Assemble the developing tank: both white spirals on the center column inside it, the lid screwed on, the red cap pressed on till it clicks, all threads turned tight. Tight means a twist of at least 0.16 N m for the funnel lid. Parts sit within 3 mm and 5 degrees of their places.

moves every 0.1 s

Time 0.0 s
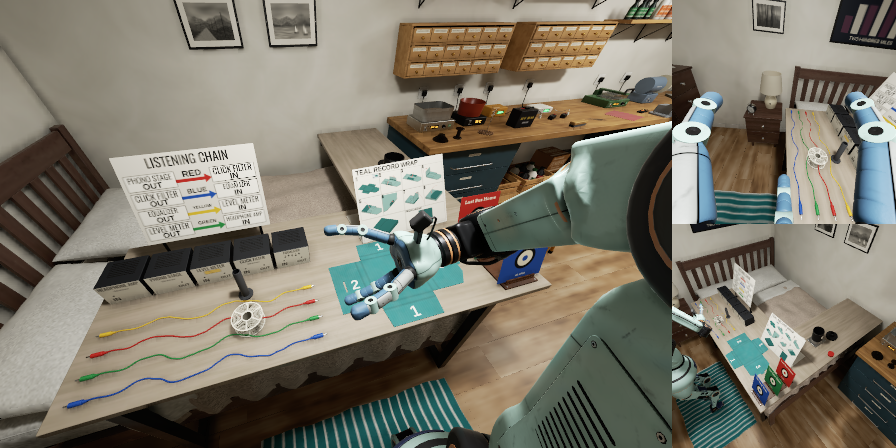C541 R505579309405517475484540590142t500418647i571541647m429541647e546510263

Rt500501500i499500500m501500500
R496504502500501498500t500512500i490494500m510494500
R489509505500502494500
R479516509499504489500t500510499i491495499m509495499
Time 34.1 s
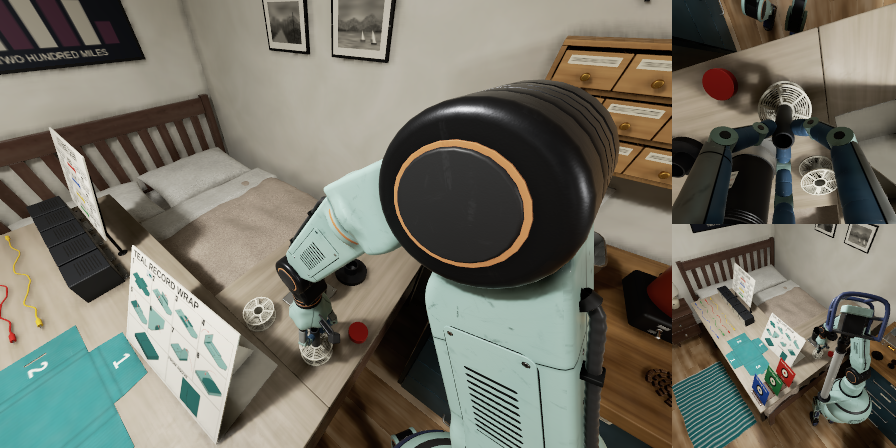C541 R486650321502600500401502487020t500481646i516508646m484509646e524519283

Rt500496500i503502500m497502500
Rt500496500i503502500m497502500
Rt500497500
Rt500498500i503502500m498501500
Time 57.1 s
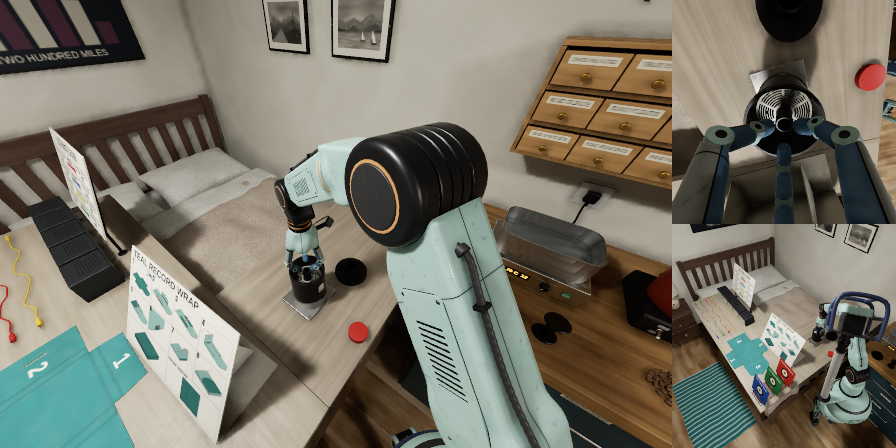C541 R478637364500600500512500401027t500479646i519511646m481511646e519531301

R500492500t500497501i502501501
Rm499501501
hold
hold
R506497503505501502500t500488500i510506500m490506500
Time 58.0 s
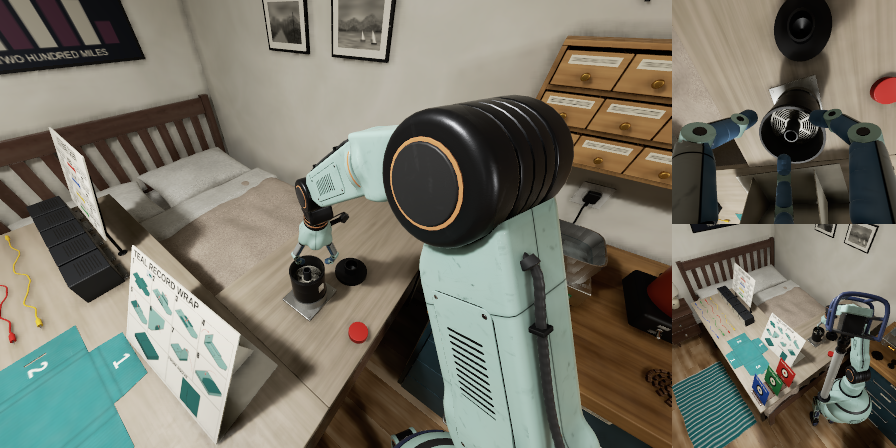C541 R486631370489597523503523403069t500457647i537521647m463521647e528522292

R539491525520510510500
R538507525508509505500
R533524525495508499500
R528537524485507495500
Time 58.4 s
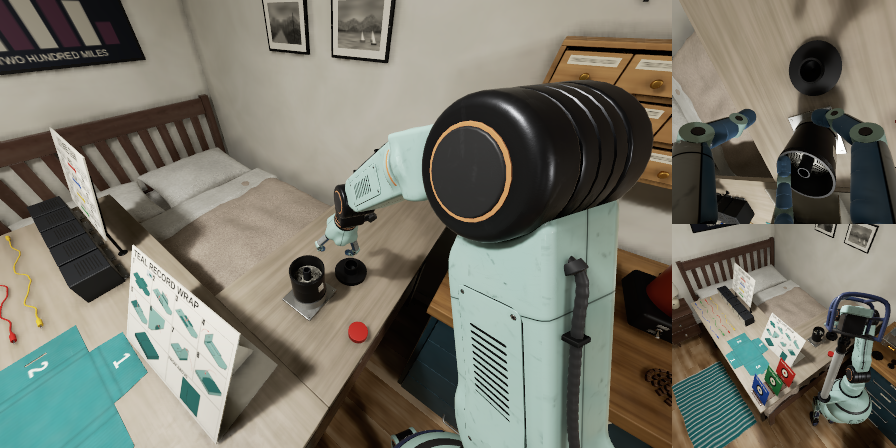C541 R502633381485592537488535407072t500456647i538522647m462522647e533522294

R524544521479506493500
R520545517478505492500
R517542514480505493500
R512534509486504495500
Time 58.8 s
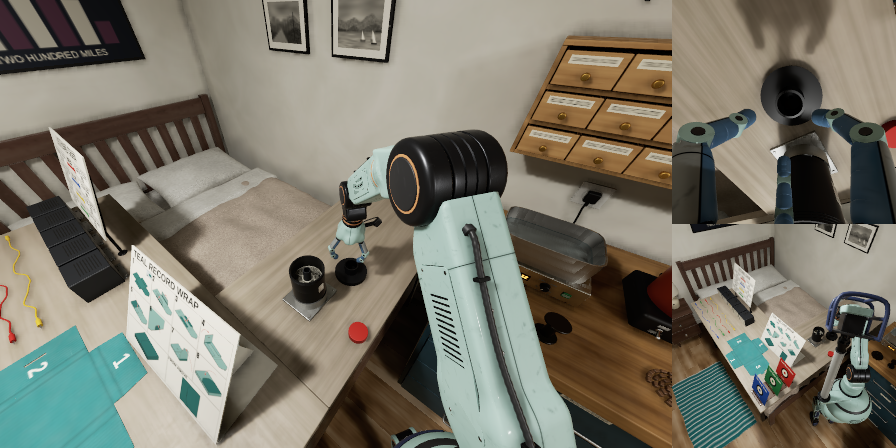C541 R511652388497600507482506402072t500456647i538522647m462522647e531539315

R506524505493502497500
R502512501497500499500
hold
R500500500
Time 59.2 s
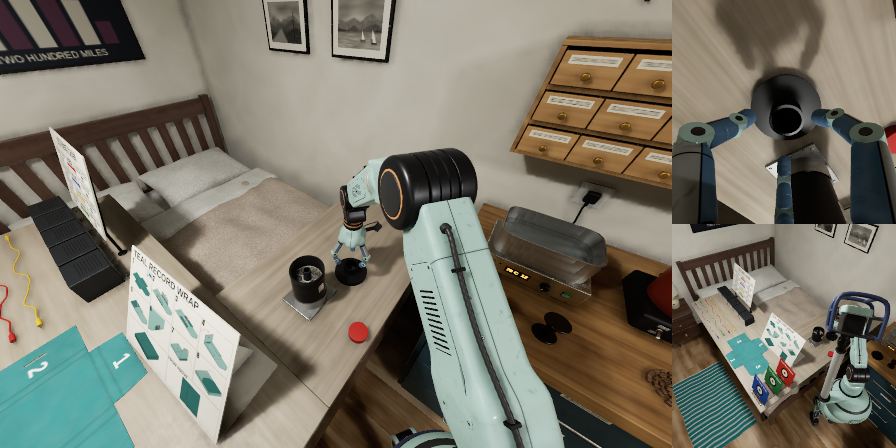C541 R513659389499600500481499402072t500456647i538522647m462522647e530545320

hold
R500501500t500505500i496498500m504498500
R500506499500500499500t500506499i493496499m507496499
R501512498t500504500i496498500m504498500
R501517498t500507499i491495498m509495498
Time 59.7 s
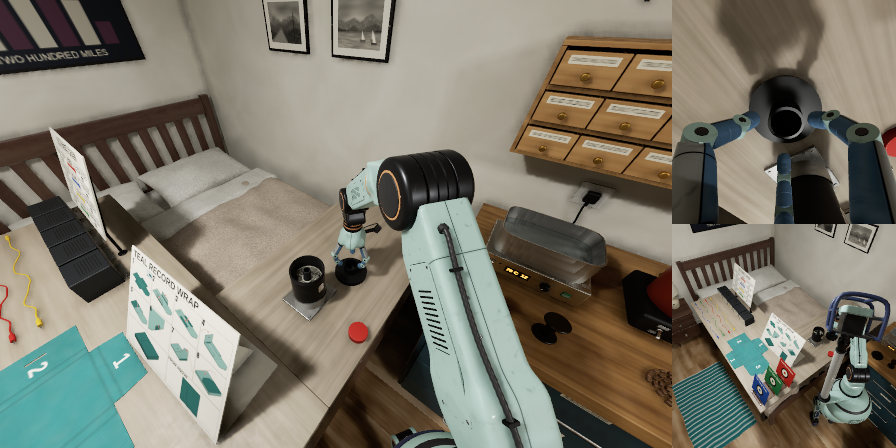C541 R513661388500600500481500402061t500461646i533519646m467519646e530546321

R501519499501500500500t500500501i501500500m499500500
R500518499t500499500
R500515500i504502501
R500509500
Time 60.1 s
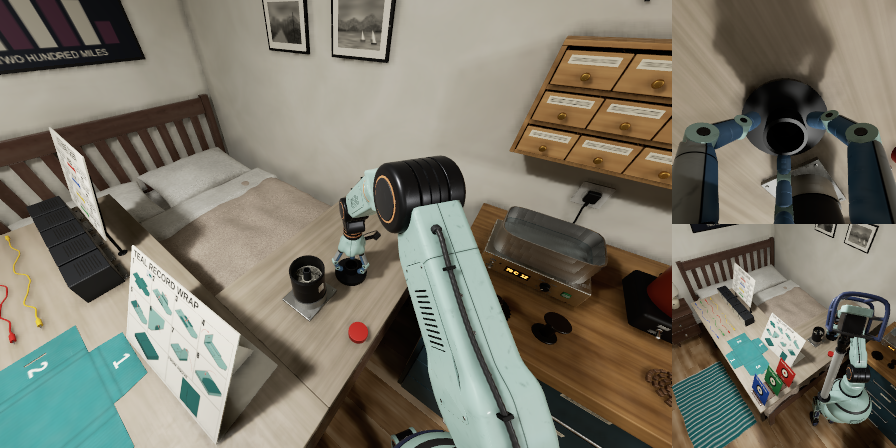C541 R513669388500600500481500402061t500461646i533519646m467519646e529550324

hold
hold
Rt500505500i495497500m505498500
Rt500511500i490494500m510495500
Rt500511500i489494500
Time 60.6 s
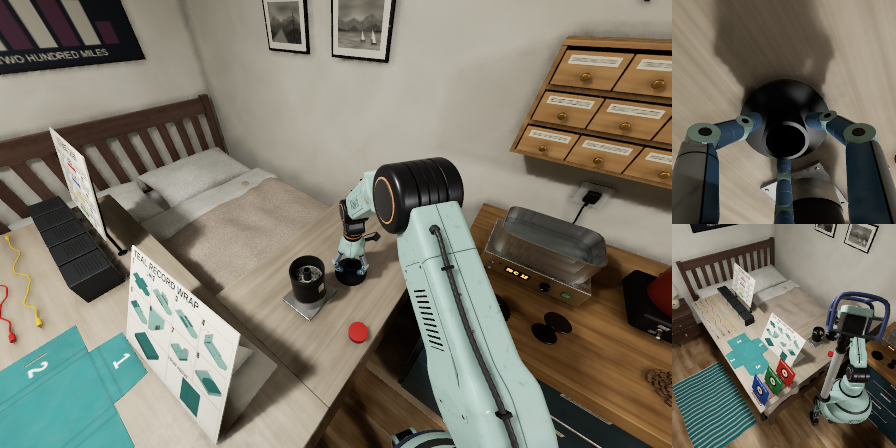C541 R513669388500600500481500402053t500466646i530517647m470517646e529550324

Rt500504500i499500499m503498500
Rt500505498i491495496m508495497
Rt500516492i477487488m522487489
Rt500526487i466480479m533481480
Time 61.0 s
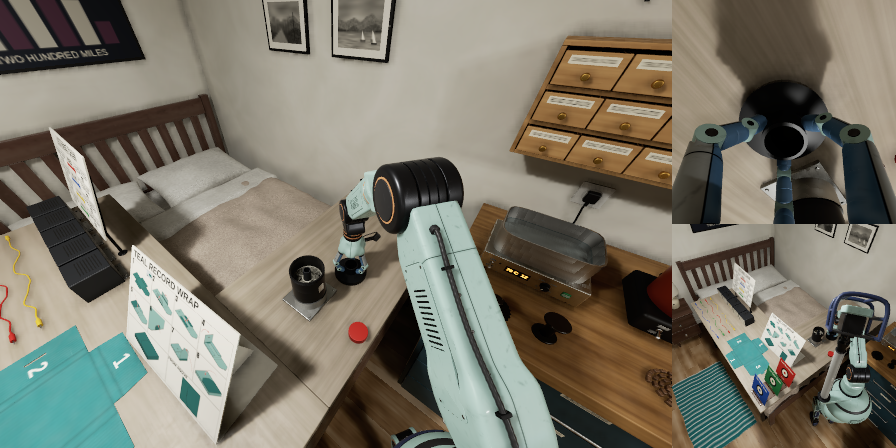C541 R513669388500600500481500402044t500470646i526515646m474515646e529550324

hold
R500500500i468481481
Rm531483482
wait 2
R500490500
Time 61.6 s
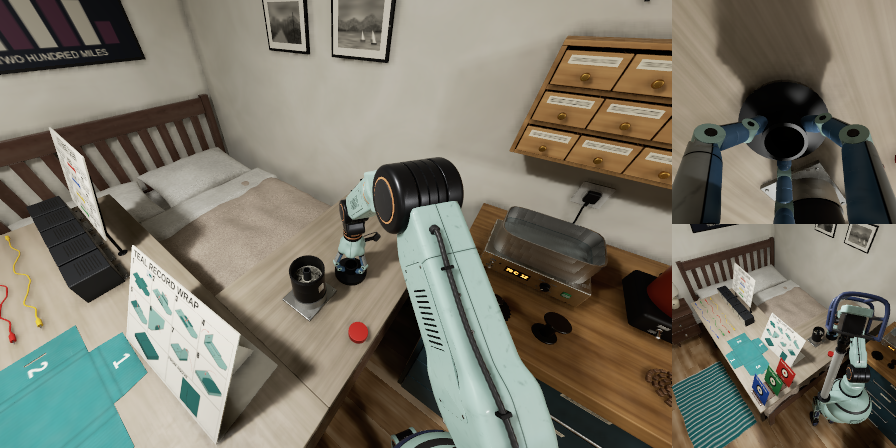C541 R513669388500600500481500402043t500471645i526515645m475515645e529550324

R499479499
R495467496500499500500
R491457493500498500500
R488452490500497500500
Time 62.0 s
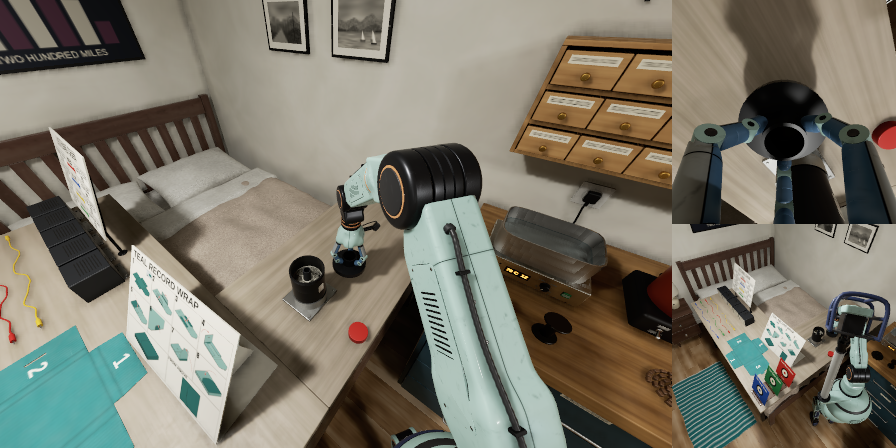C541 R511653386500600501483501401043t500471645i526515645m475515645e530543318

R487450489499496500500
R487451488499496500500
R485451488499495500500
R483453486499495500500
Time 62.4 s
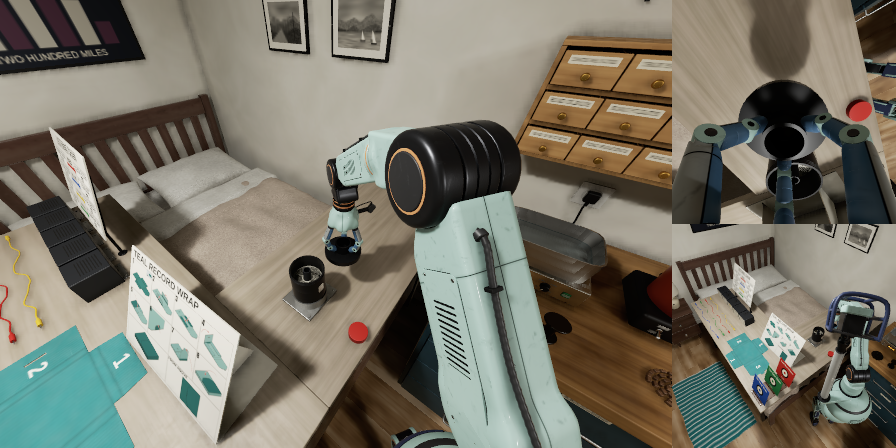C541 R504632380500600501490501401043t500471645i526515645m475515645e530532307

R480455484500494500500
R474464479500493500500
R468475473499491500500
R465493470499490500500i469480481
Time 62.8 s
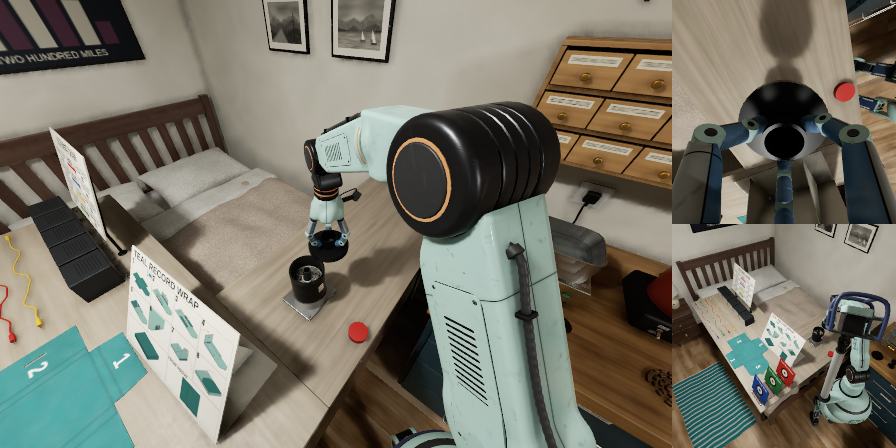C541 R492618370500600501502501400043t500471645i526515645m475515645e528526298

R463509469499489500500
R464520470499489500500
R468524473500490500500
R476521479500493500500
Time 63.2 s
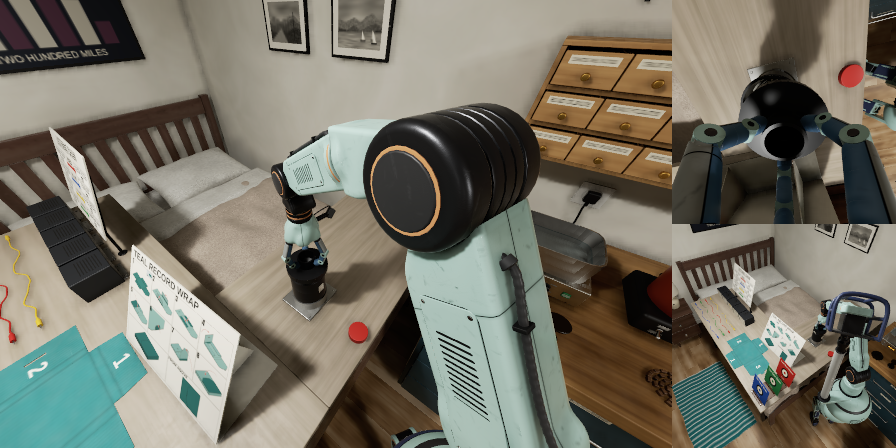C541 R478627358501600501517500401043t500471645i526515645m475515645e523525294

R484514486499495501500
R492507493
hold
R500500500
hold
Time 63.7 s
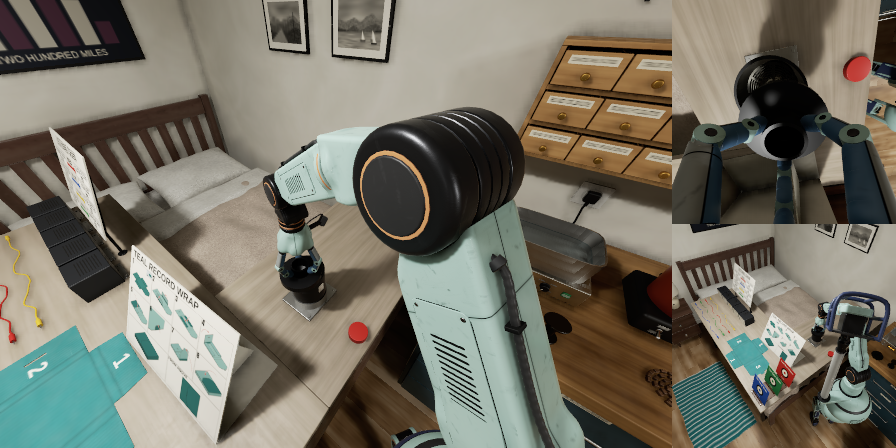C541 R475630355500600500520500402043t500471645i526515645m475515645e520526294

R501500502
R503500508
R505501516
R507504519
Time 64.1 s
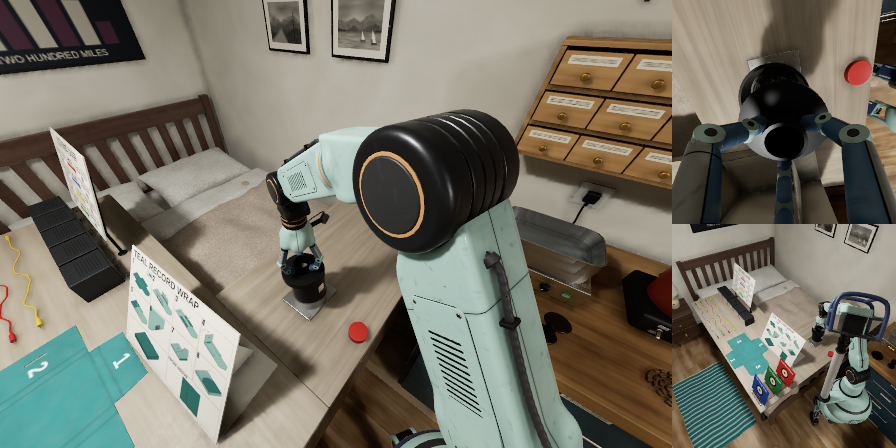C541 R476630359500600500520500402043t500471645i526515645m475515645e520527296

R507506518501500500500
R504506511
R501505503
R500504500
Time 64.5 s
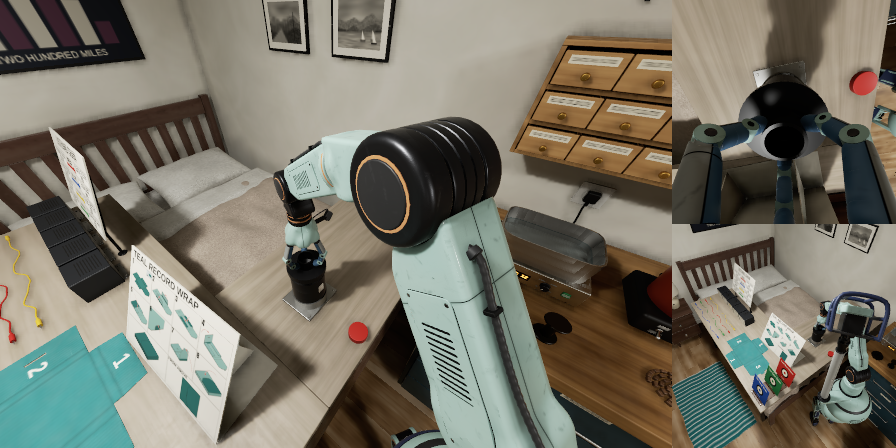C541 R478632364500600500520500402043t500471645i526515645m475515645e520529299

R500504500
R500504500
R500504500
R500503500
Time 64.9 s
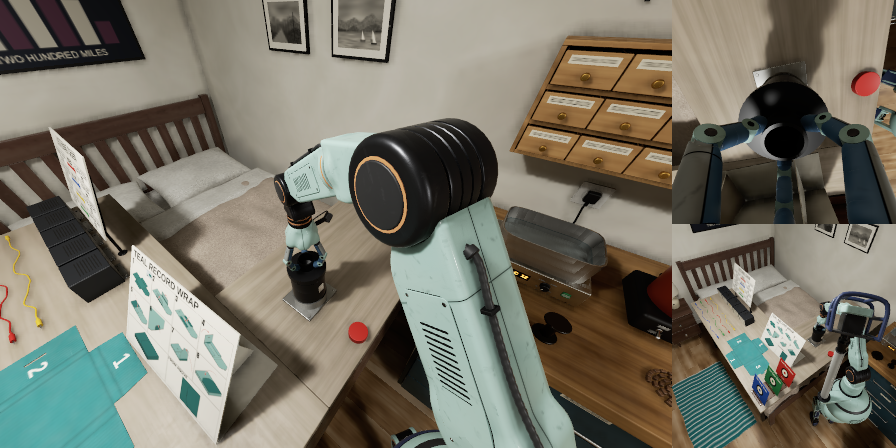C541 R478634364500600501520501402043t500471645i526515645m475515645e520530300

hold
hold
hold
R500501500m530482481
R500503500
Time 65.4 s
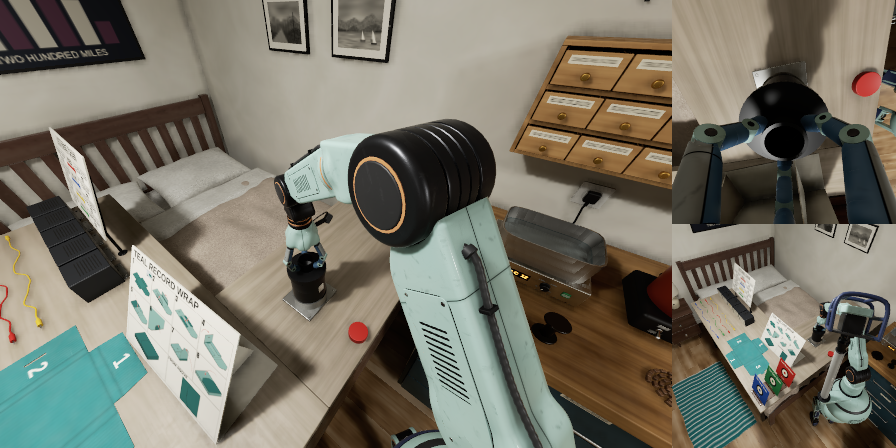C541 R478635364500600500520500402043t500471645i526515645m475515645e519530300

R500503500
R500500500
hold
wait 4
R500500501500504500500
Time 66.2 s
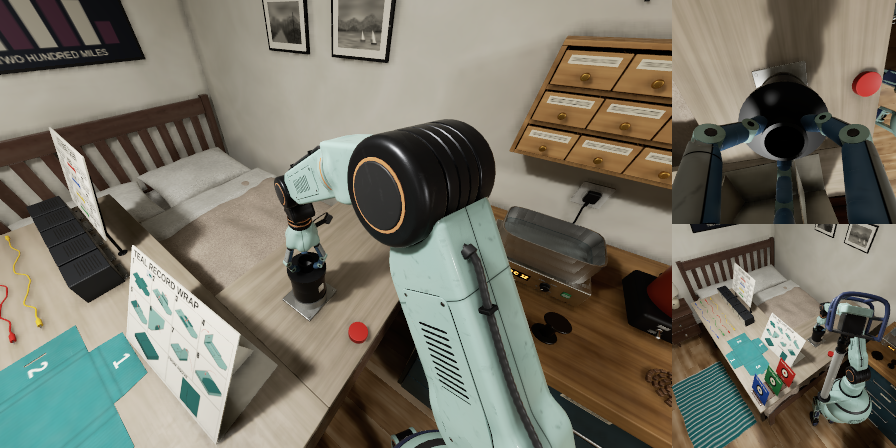C541 R478635364500600501519501402043t500471645i526515645m475515645e519530300

R500500501500510500500
R500500501500521500500
R500501501500533500500
R500501501500545499500
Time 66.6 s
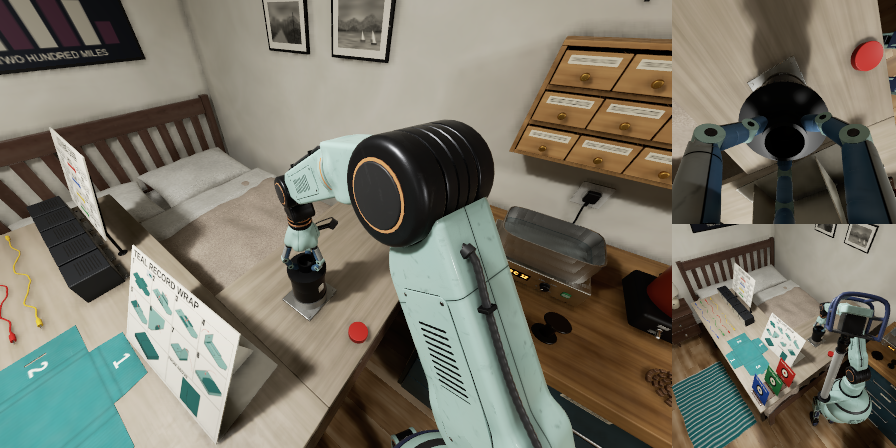C541 R478635364500600500481500402043t500471645i526514645m475515645e519530300

R500500501500553499500
R500500501501559499500
R500501500501560499500
R500501500501559499500m529480482
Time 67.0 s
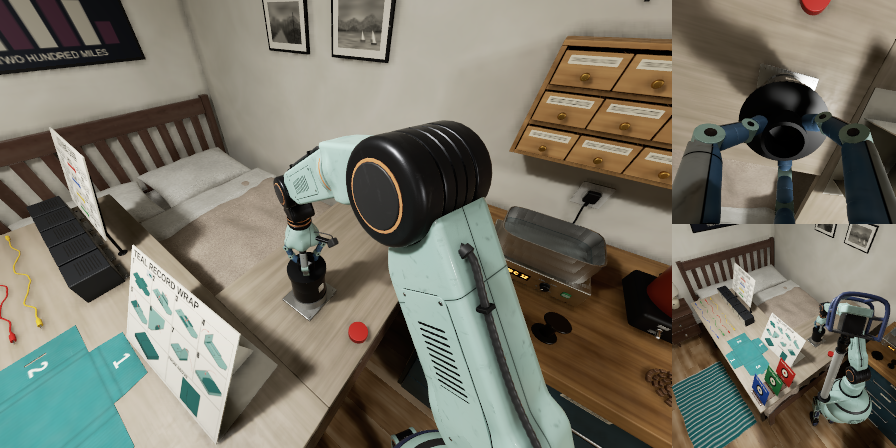C541 R478635364501600500413501451043t500471645i527514645m476515645e519530300

R500500501500559500500
R500500501500558500500
R500500500501559499500
R500500500501559499500
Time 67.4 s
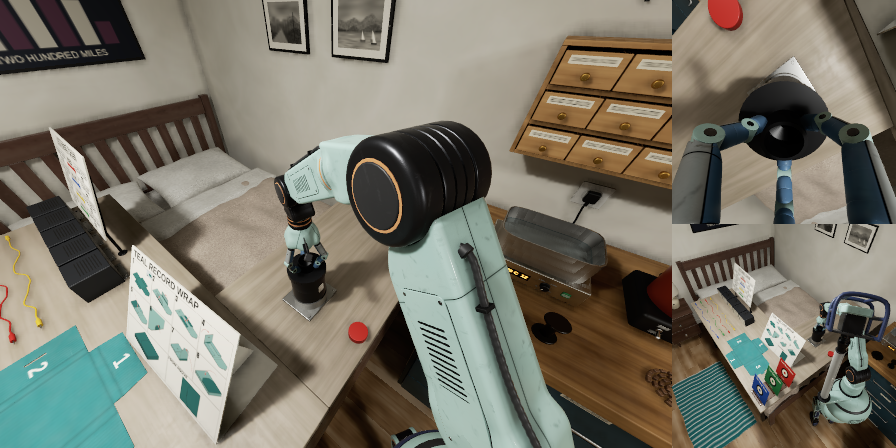C541 R478635364500600500407500536043t500470645i526514645m475514645e519531300

R500501500501559499500
R500500500500558499500
R500500500500559499500
R500501501501558499500
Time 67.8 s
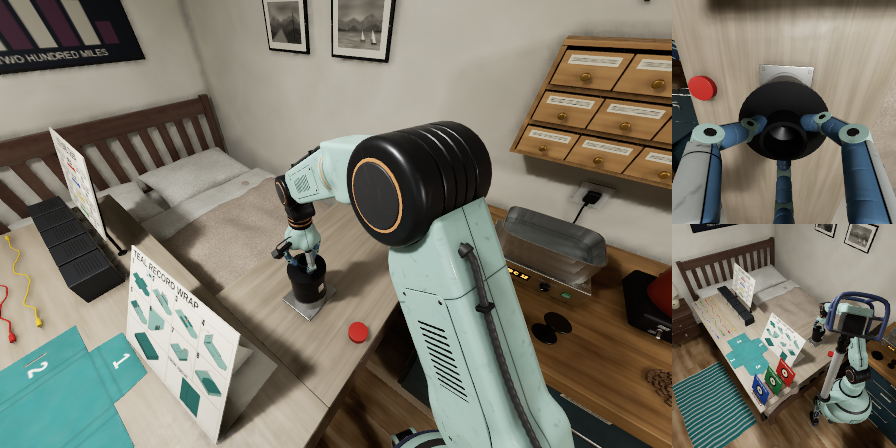C541 R478635364500600499467501595043t500470645i526514645m475514645e519531301

R500500500501558499500
R500500500500559499500
R500500500500559499500
R499500500501560499500
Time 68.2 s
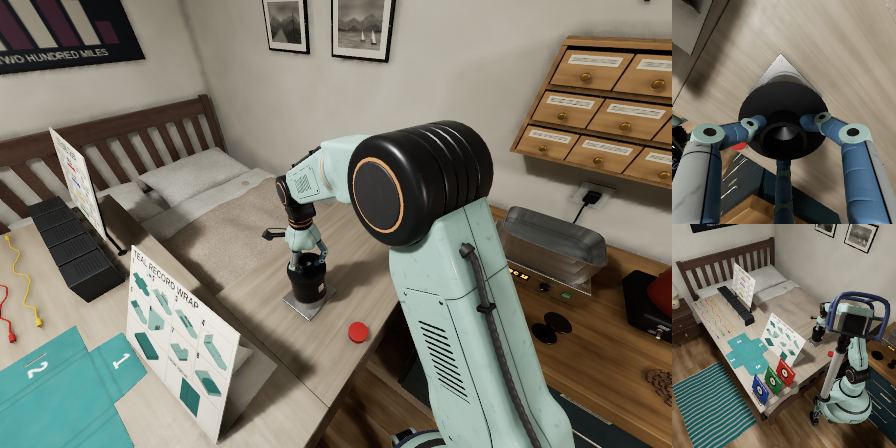C541 R478636364499600499552501585043t500470645i526514645m475514645e519530300

R499500500501558499500
R499500501500558499500
R499500501500559499500
R499500501501559499500
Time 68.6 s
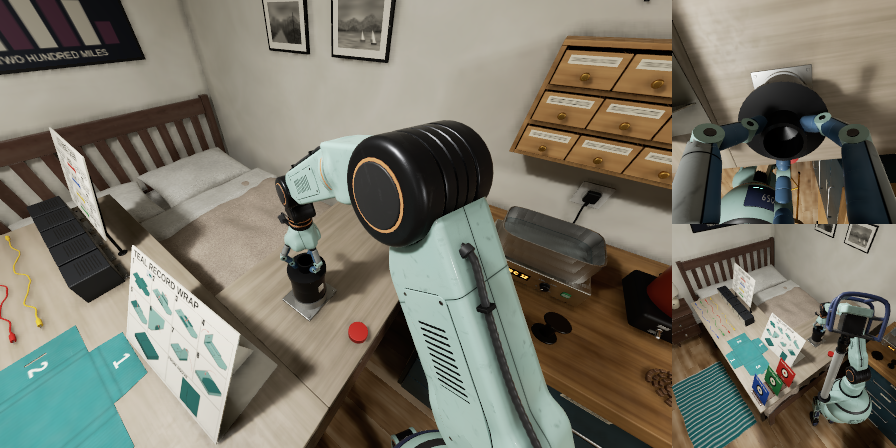C541 R478636364500600500599500514043t500470645i525514645m474514645e519530300

R499501501501559499500
R499500501500559499500
R499500501500556499500
R500500501501536500500
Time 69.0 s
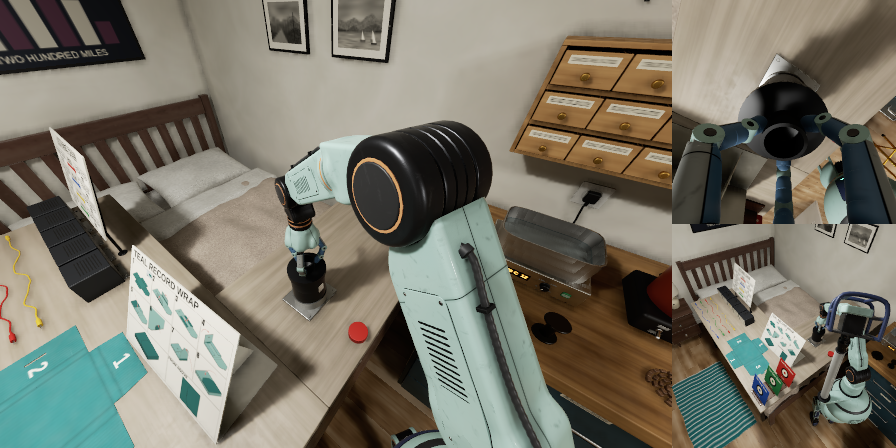C541 R478636364500600500578500437043t500471645i525515645m474514645e519531300

R500500501501514500500
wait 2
Rt500519492i477485488m524486487
Rt500507498i491494497m509495497
R499500501500498500500t500499500i501500500m499500500
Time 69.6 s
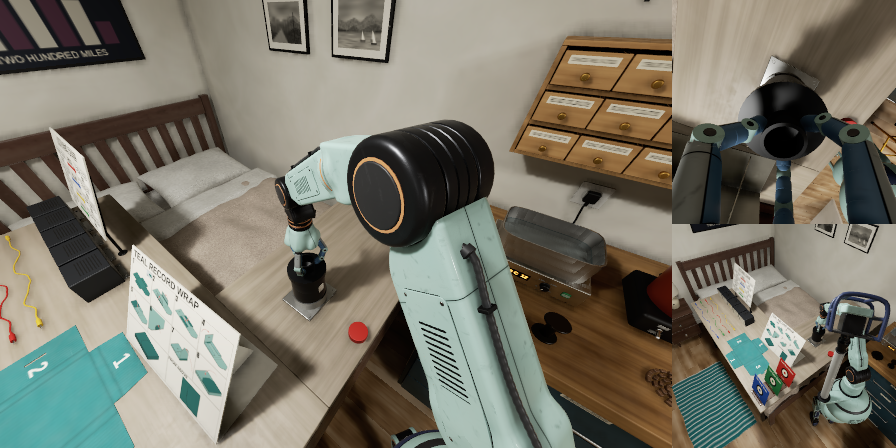C541 R478636364500600501574501433044t500470645i526515645m474515645e519530300

R500501501499495500500t500497500i502501500m498501500
R500501501499486500500t500496500i503501500m497502500
R500501501500475500500m498501500
R500500500500459500500i502501500m499501500
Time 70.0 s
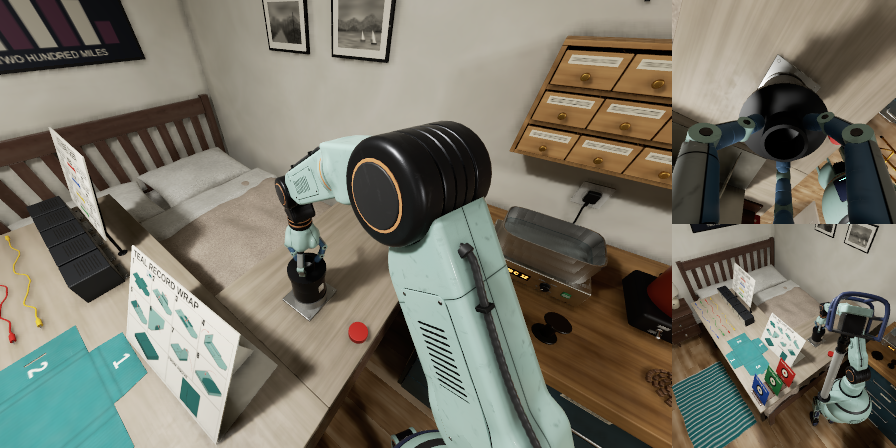C541 R478636364500600500586500449051t500466645i529516646m470516646e519531300

R500500500499447501500
R500500500499443501500t500499500i502501500m499501500
R500500500499441501500t500498501i502502501m498502501
R500499500499441500500t500497501i502502501
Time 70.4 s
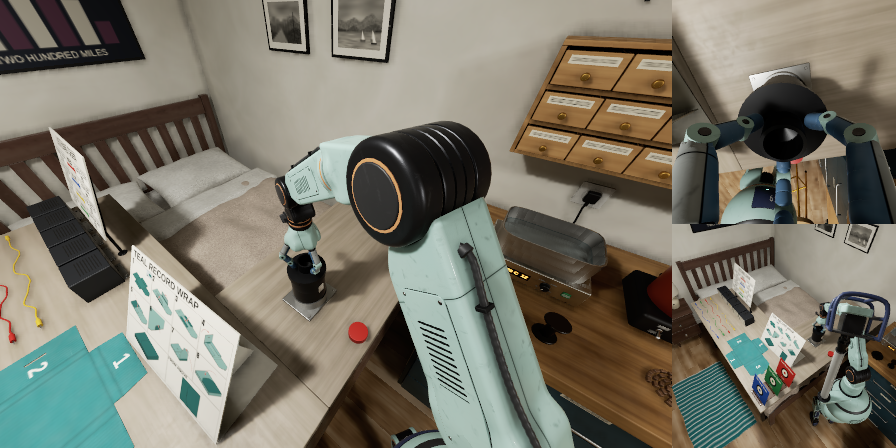C541 R478636364500600500596500529054t500465645i531518646m469517646e519531301

R500500500500441501500i502501501
R500500500500440501500m499501500
R500500500499441501500
R500500500499441500500
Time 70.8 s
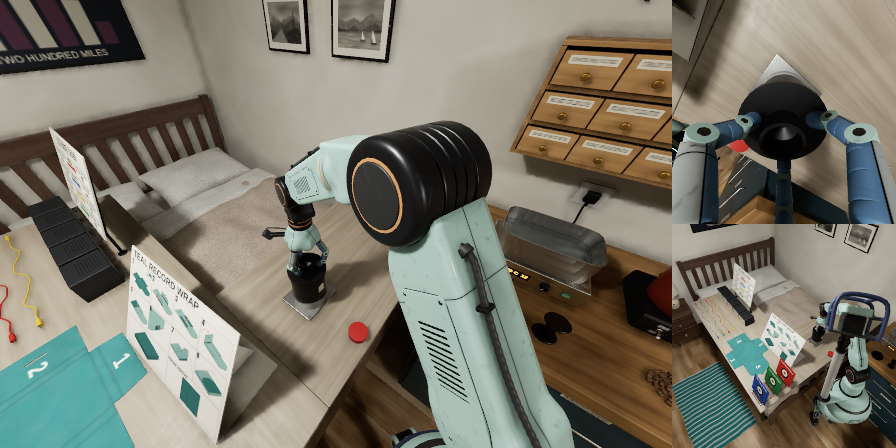C541 R478636364500600500538500593058t500463646i532518647m468519646e519531301

R500500500499442500500t500499500m499500500
R500500500499442501500
R500500500499441501500
R500500500500441501500
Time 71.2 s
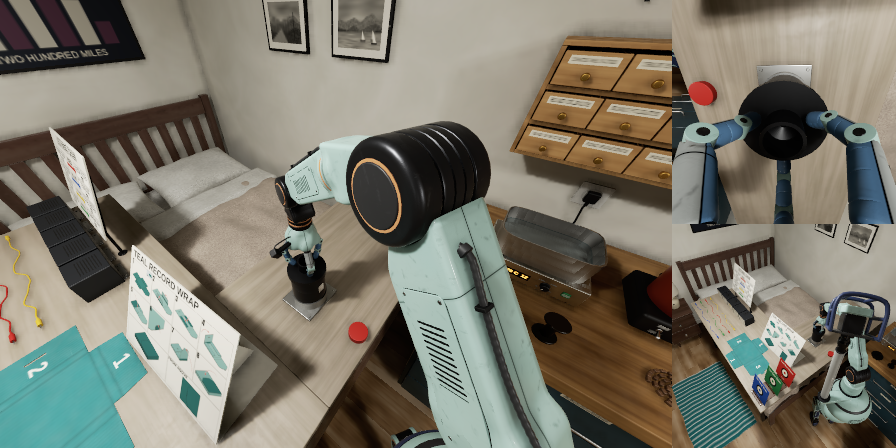C541 R478636364500600500454500589059t500462646i532518647m467519646e519531301

R500500500500441501500
R500500500499442500500
R500500500499445500500
R500500500500465500500
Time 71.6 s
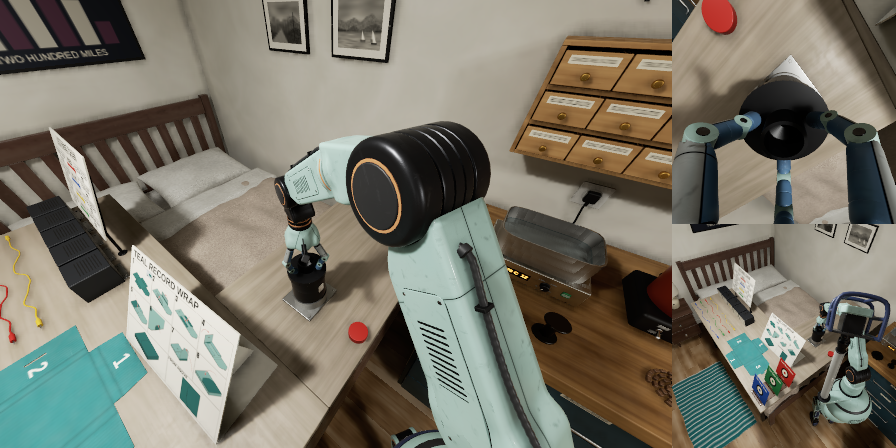C541 R478636364500600500403500523059t500462646i532518647m467519646e519531301

R500500500500488500500
hold
hold
R500500500500502500500t500505500i494497500m505498500
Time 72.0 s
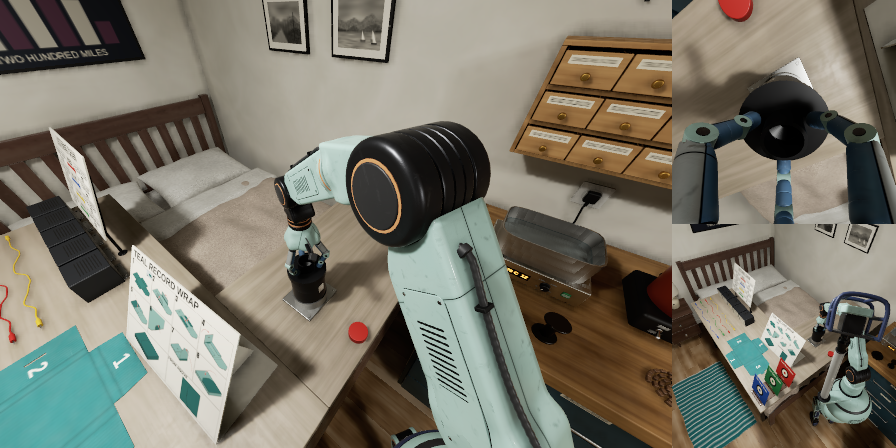C541 R478636364500600500401500512059t500462646i532518647m467519646e519531301

R500500500500503500500t500511500i489494500m510494500
R500500500500505500500t500511500m510494500
R500500500500509500500t500504500i499500499m504498500
R500500500500518500500t500505499i491495497m506497498
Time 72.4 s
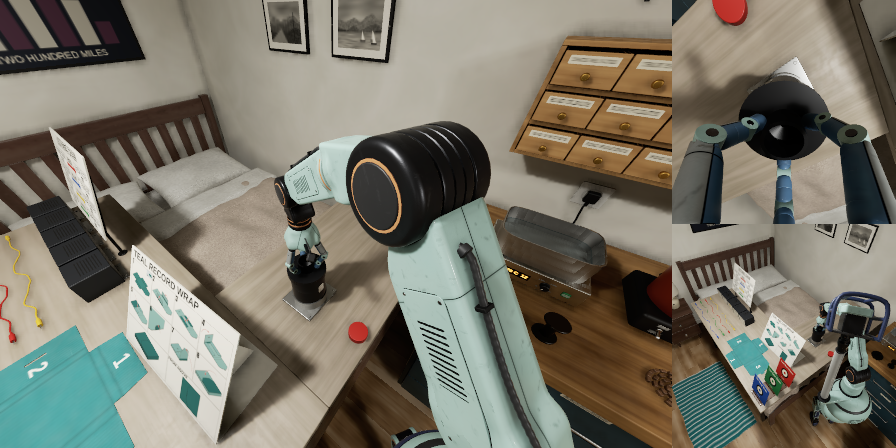C541 R478636364500600500402500520046t500469647i527516648m474515647e519531301

R500501500500527500500t500516494i477487489m520489491
R500500500501541500500t500526488i465480480m531481481
R500500500501553499500t500529485i463479476m534480478
R500500500501558499500
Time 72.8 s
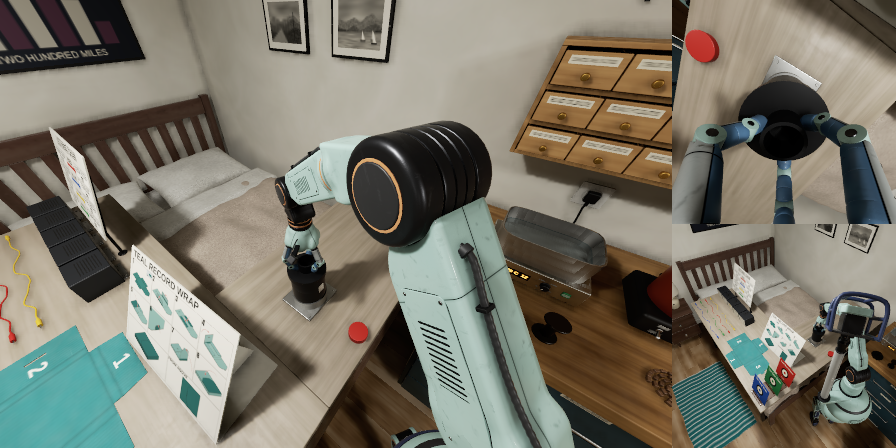C541 R478636364500600500430500571043t500470646i526514647m475515646e519531301

R500500501501559500500t500528486i464480477
R500499501501559500500
R500499501500558499500
R500500501500558499500
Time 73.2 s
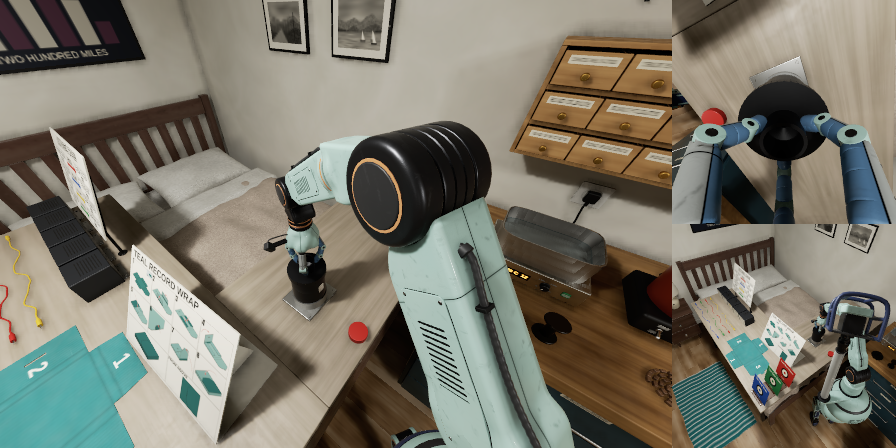C541 R478636364500600500510500600043t500470646i525515646m475515646e519531301

R500500501501559499500
R500499500501558499500
R500499501501558499500
R500499501501559499500
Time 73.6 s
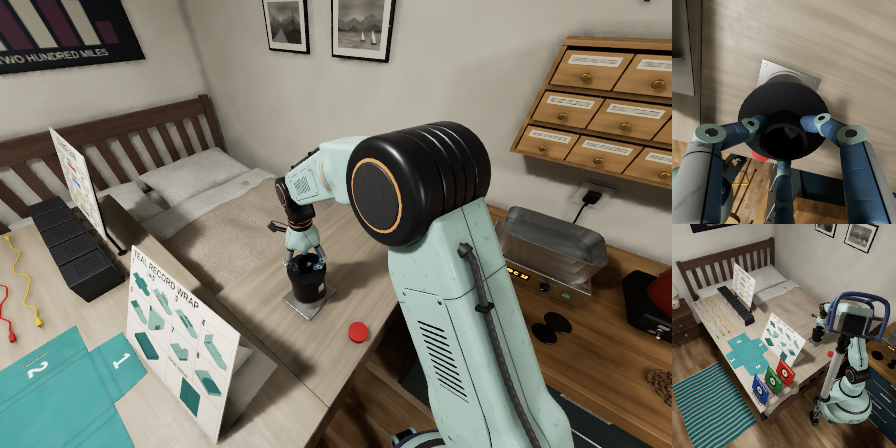C541 R478636364500600500583500556042t500470646i525515646m475515646e519531301

R500499501501558499500
R500499501501558499500
R500499501501558499500
R500499501500556499500i466479478m534479478
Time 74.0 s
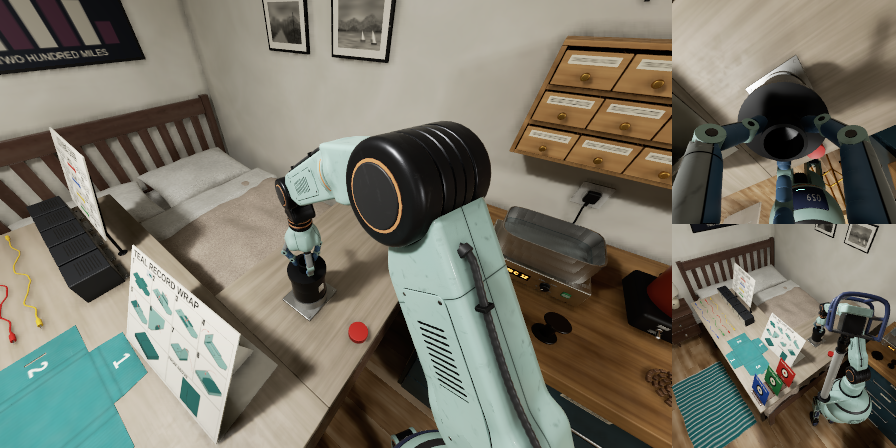C541 R478636364500600500596500473042t500471646i524515646m474515646e519531301

R500499501500549499500
R500499501500530500500
hold
hold
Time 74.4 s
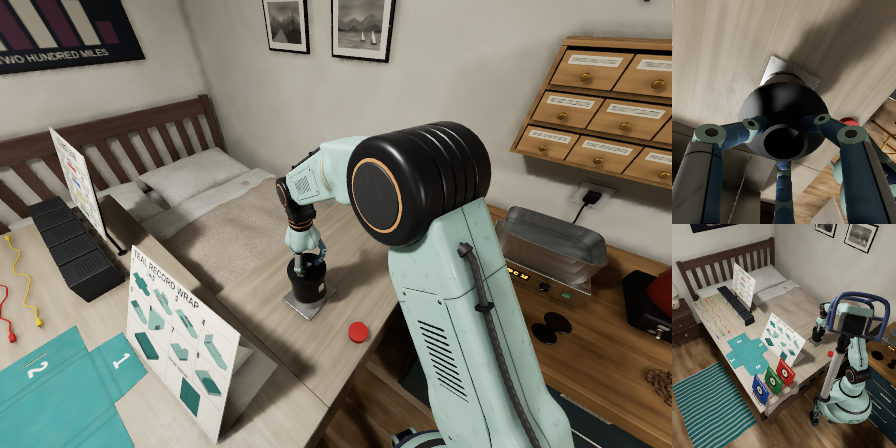C541 R478636364499600499573500432042t500471646i524516646m474515646e519531301

R500499501500500499500
hold
hold
R500499501500499500500t500521491i474482485m527484485
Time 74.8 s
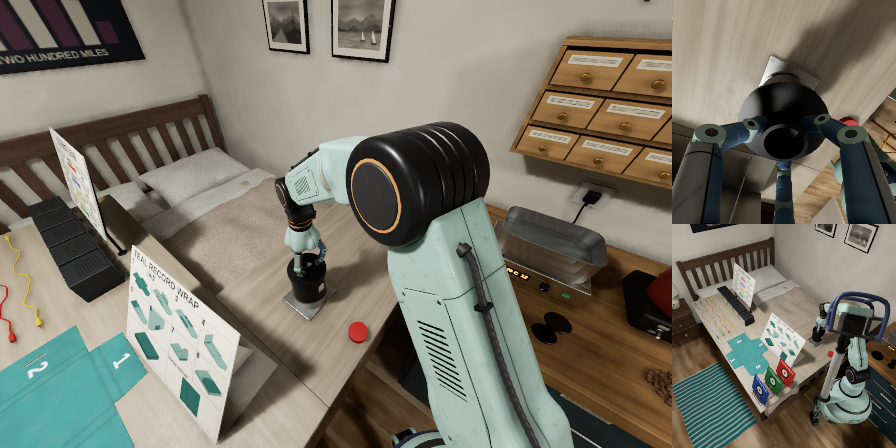C541 R478636364500600499573500432042t500471646i524516646m474515646e519531301

R500499501500498500500t500507498i490494497m510494497
R500499501500497500500t500499500i501500500m499500500
R500499501500495500500t500497500i503501500m498501500
R500500500500486500500t500495500i504502500m497502500
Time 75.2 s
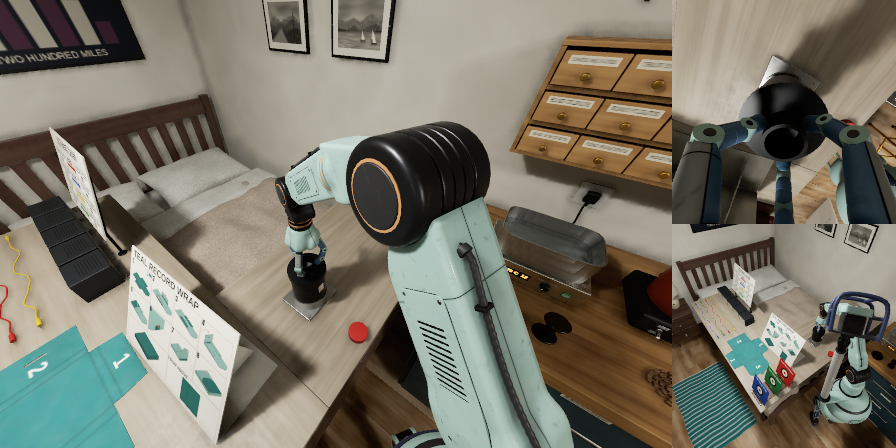C541 R478636364500600500577500437048t500468646i527517647m471516647e519531301

R500500500500475500500t500492500i508503499m495504499
R500500500500461500500t500495501i506502500
R500500500499448501500m497502500
R500500500499442501500m499500500
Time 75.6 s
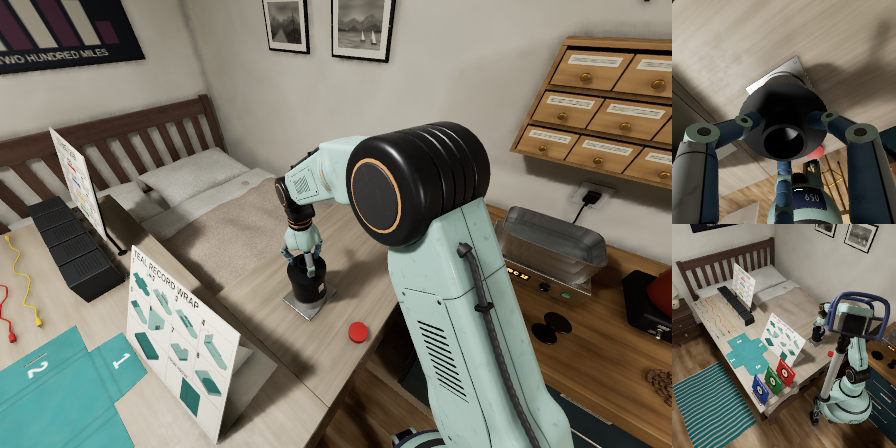C541 R478636364500600500600500496060t500462647i533519647m467519646e519531301

R500500500499443501500
R500500500500443501500
R500500500500442501500
R500500500499443500500
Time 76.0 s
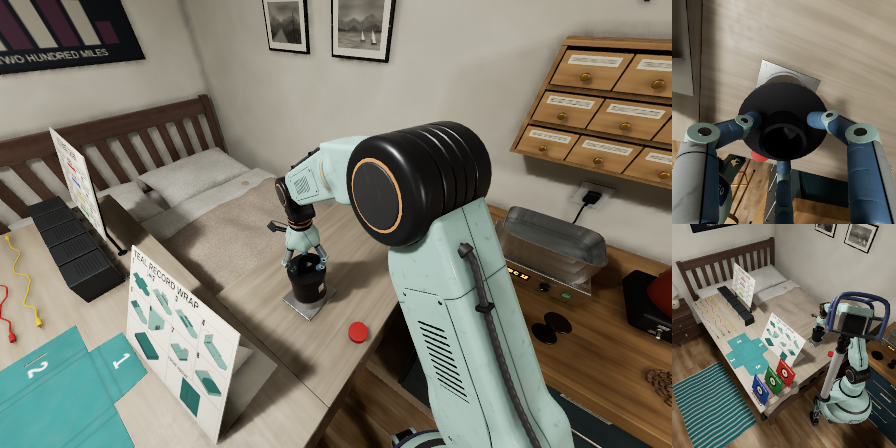C541 R478636364500600500569500573060t500463647i533519647m467519646e519531301

R500500500499443500500
R500500500499442501500
R500500500499443501500
R500500500500443501500
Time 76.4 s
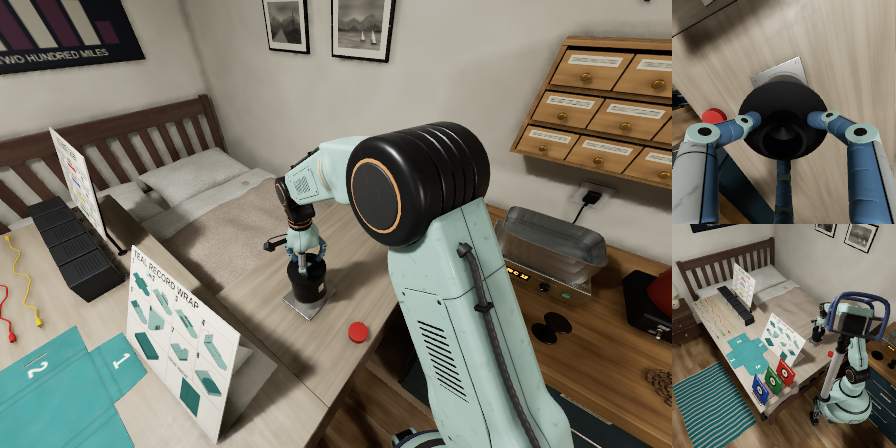C541 R478636364500600500489500599060t500463647i533519647m467519646e519531301

R500500500500444501500
R500500500499443500500
R500500500499443500500
R500500500499442501500
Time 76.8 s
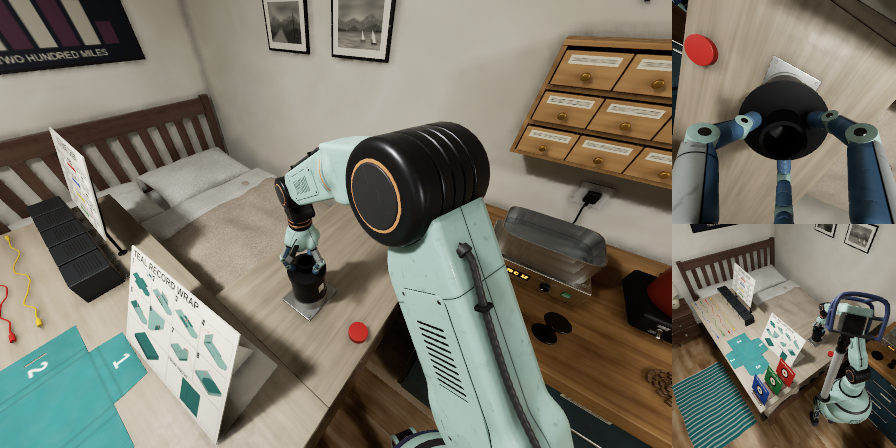C541 R478636364500600500418500557060t500463647i533519647m467519646e519531301

R500500500499442501500
R500500500500443501500
R500500500500446501500
R500500500500467500500
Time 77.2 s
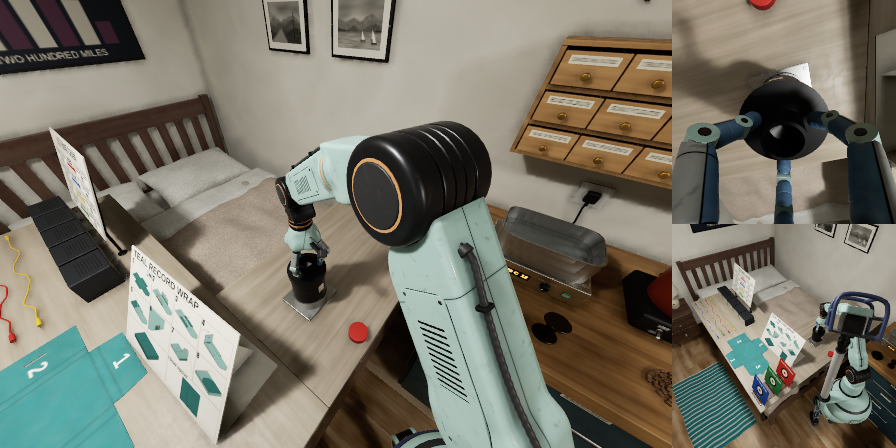C541 R478636364500600500402500481060t500463647i533519647m467519646e519531301

hold
R500500500500498500500
hold
hold
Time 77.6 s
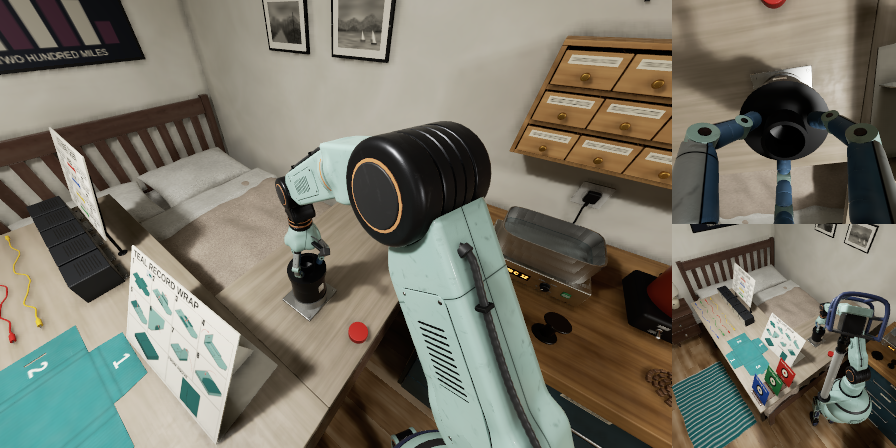C541 R478636364500600500403500476060t500463647i533519647m467519646e519531301

R500500500500502500500t500506500i495497500m505497500
R500500500500504500500t500512500i489494500m510494500
R500500500500505500500t500511500i489494500m510494500
R500500500500508500500t500505500i499499500m504498500
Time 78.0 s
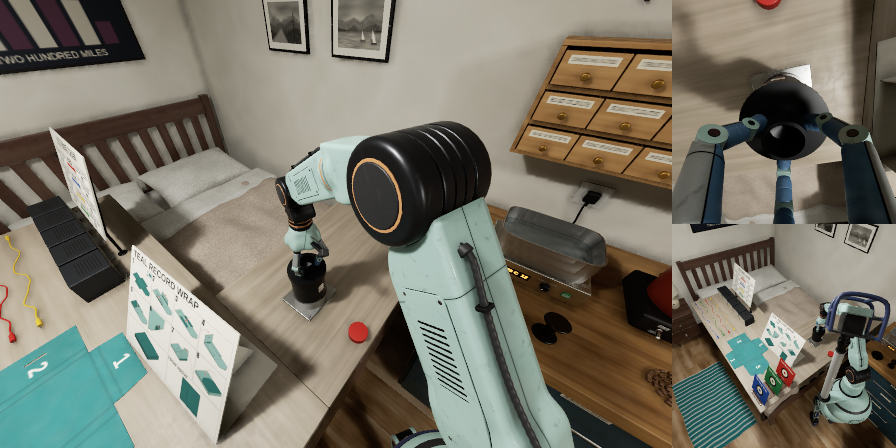C541 R478636364500600500402500482046t500470648i528516648m474515647e519531301

R500500500500517499500t500506498i492495497m506497498
R499501500500528499500t500517493i478487490m519489491
R499501500501541500500t500527487i466480480m530482482
R500500500501553500500t500531484i463479476m533480478
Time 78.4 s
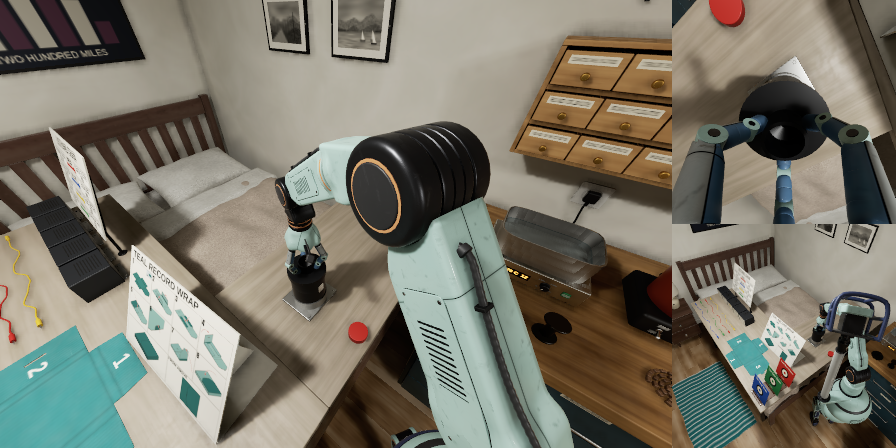C541 R478636364500600500405500532043t500471647i526516647m475514646e519531301

R499500500501558499500i464479477m533481479
R499500500500559499500
R499499501501560500500
R499499501501558500500
